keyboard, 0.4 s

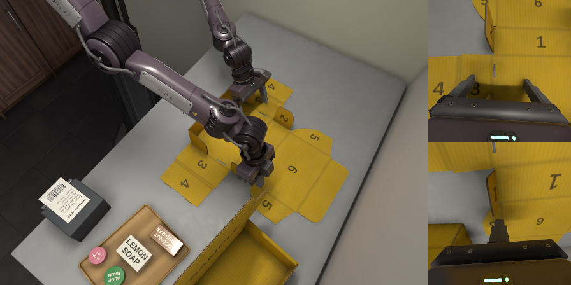R 137 779 316, 23 96 -18, 62 0 79, 0. L 145 816 596, 34 89 -31, -67 0 -74, 108. Base. Camera 834, 1 87 50, 100 -1 0

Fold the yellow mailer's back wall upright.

R> a11 f15 w10 L> f2 w1 q1
